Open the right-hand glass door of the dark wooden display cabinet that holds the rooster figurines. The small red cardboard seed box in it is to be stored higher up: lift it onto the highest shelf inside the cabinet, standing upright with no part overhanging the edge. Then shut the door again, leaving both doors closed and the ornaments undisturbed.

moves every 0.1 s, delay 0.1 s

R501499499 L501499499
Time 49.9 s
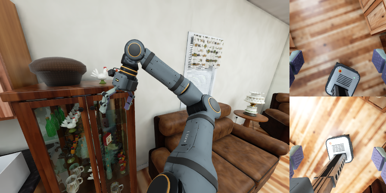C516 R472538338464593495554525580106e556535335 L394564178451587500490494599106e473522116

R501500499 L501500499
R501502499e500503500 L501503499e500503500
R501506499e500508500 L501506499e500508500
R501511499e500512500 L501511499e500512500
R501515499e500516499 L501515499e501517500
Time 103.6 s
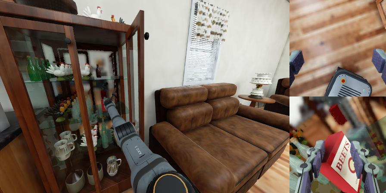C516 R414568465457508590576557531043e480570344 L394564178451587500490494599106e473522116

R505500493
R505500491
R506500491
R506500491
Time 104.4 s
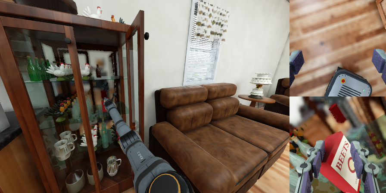C516 R416568462457508590576558531044e485582345 L394564178451587500490494599106e473522116

hold
R501499497499501499500
R502499495
R503499493499502499500
R505500491499503499500
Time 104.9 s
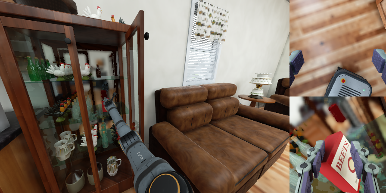C516 R416568461458509590576557530044e486583345 L394564178451587500490494599106e473522116

R506500489498504499500
R507499488498505499500
R507499488498505499500
R506499489499505499500
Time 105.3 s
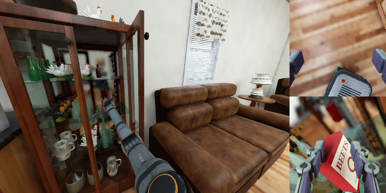C516 R418568458461510592578557526044e487586345 L394564178451587500490494599106e473522116

R505499491
R503499494499502500540
R502497497499501500540
R501494498499500500540
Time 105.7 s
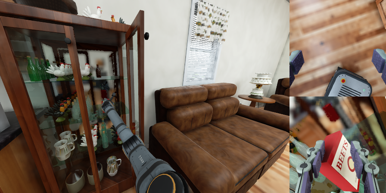C516 R419568456465512593579557522045e488588344 L394564178451587500490494599106e473522116

R501490499500500500539
R501489498
R499492497501501497500
R496497496501501493500
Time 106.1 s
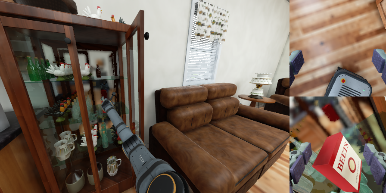C516 R419566455466512593579557522090e488588344 L394564178451587500490494599106e473522116

R491503494501502487500
R488506492502503482500
R487509491502504478500
R488511490502504477500
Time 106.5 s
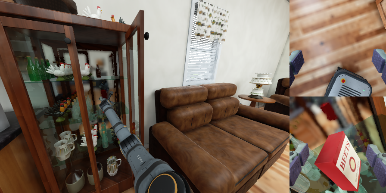C516 R417567454470515594587546521092e483586342 L394564178451587500490494599106e473522116

R490512491501504476500
R491513491500504477500
R493513492500504476500
R494513492500503477500
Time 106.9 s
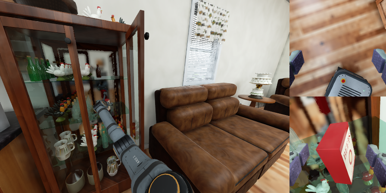C516 R414571452477520595595525518092e478585340 L394564178451587500490494599106e473522116

R496512492500502481500
R498508494500502486500
R500505495499501491500
hold
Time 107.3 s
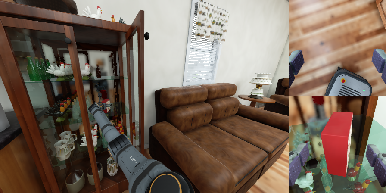C516 R412575450485524596599504515092e474583338 L394564178451587500490494599106e473522116

R501500498
hold
hold
hold
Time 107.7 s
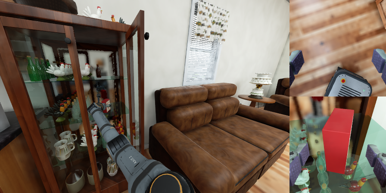C516 R412576449486526596599500514092e473582338 L394564178451587500490494599106e473522116

R500499501501500500484
R500500503
R499501507
R499503509
R499502510
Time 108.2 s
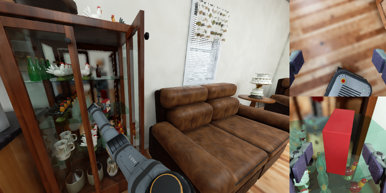C516 R411576451486525596599500514077e472581338 L394564178451587500490494599106e473522116

R499503508500499500500
R499501506
R500501504
hold
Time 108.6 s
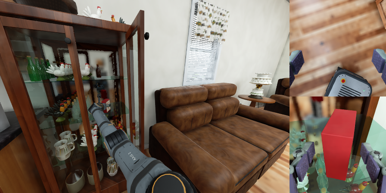C516 R411577454486525596599500515076e471575338 L394564178451587500490494599106e473522116

hold
hold
R501498498500500500460
R501498498500500500460
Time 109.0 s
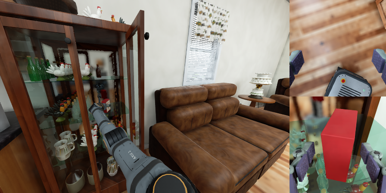C516 R410578455485525596599500515076e470573338 L394564178451587500490494599106e473522116

R501498498500500500460
R502498499500500501460
R502499499500500501460
R502499499500500500460
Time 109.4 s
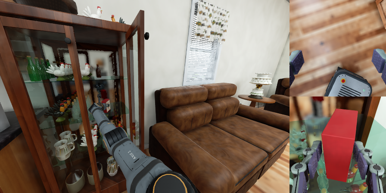C516 R410577454485525596599500515047e470573338 L394564178451587500490494599106e473522116

R501499499500500500490
R501499498500500500490
R501499498500500500490
R501499498500500500490
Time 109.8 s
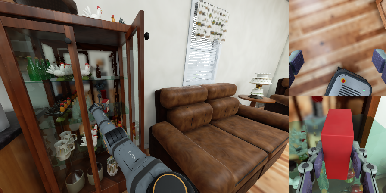C516 R410577455485525596599500515040e470573338 L394564178451587500490494599106e473522116

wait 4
R502499499
hold
hold
hold
R501497499 L501497499e500496501
R501490499e500491500 L501491499e500489501
R501480499e500482500 L501481499e502479503
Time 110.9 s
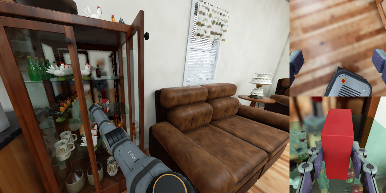C516 R410578455485525596599500515040e470573338 L394564178452587500490494599106e473522116

R502469498e500475500 L501472499e505468506
R502463498e499470500 L501466498e507461508
R502465498e500470500 L501468498e504463505
R501470498e500471500 L501472499e499470501
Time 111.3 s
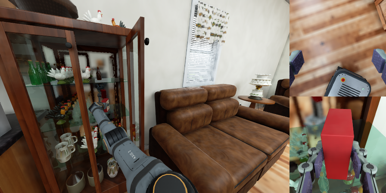C516 R411576454485526596599500515040e470574338 L394563178451587500490494599106e475521117

R501479498e500477500 L501480499e491482494
hold
hold
hold
